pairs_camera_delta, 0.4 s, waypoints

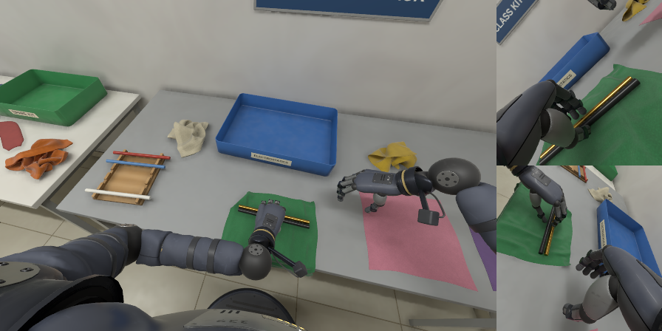R 306 107 575, 0 62 79, -84 -42 33, 60, tips 15 9 124, 21 84 125, 4 84 125, -13 84 121, -28 87 109. L 87 168 649, 9 23 97, -38 91 -18, 18, tips 15 -30 125, 21 -63 126, 4 -63 125, -13 -63 122, -28 -65 110. Base. Head 10 52. Camera 642, 0 -61 -79

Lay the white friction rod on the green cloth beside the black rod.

R: position x=+0 y=+0 z=+0 grip=+1 thumb thumb_x=+0 thumb_y=+0 thumb_z=+0 index index_x=+0 index_y=+0 index_z=+0 middle middle_x=+0 middle_y=+0 middle_z=+0 ring ring_x=+0 ring_y=+0 ring_z=+0 little little_x=+0 little_y=+0 little_z=+0 | L: position x=-2 y=-17 z=-20 grip=+3 thumb thumb_x=+0 thumb_y=+1 thumb_z=+0 index index_x=+0 index_y=-2 index_z=+0 middle middle_x=+0 middle_y=-2 middle_z=+0 ring ring_x=+0 ring_y=-2 ring_z=+0 little little_x=+0 little_y=-2 little_z=+0 | base forward=+0 left=+0 turn_left=+0.0 | head pan=+0.1 tilt=+0.0
